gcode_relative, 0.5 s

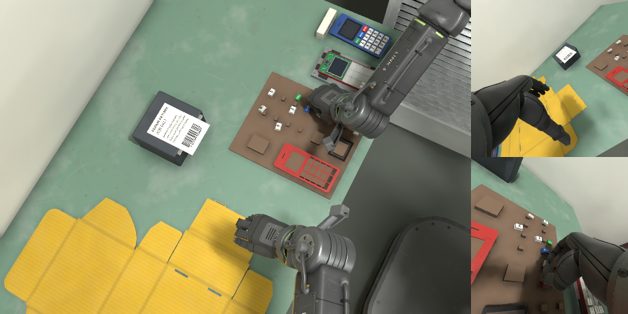R 535 -140 820, 4 -2 -100, 91 -42 4, 0, tips 14 29 91, 15 48 92, 5 37 58, -8 34 52, -18 33 47. L 484 176 1011, 0 0 -100, -100 0 0, 81, tips 13 10 103, 18 -89 104, 3 -90 105, -11 -90 102, -24 -88 86. Camera 378 309 2010, 22 -22 -95, -88 -47 -9

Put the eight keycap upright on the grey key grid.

T1 G91 G1 X-0.2 Y-0.1 Z3.8 A0.0 B0.0 C0.0 S0.0
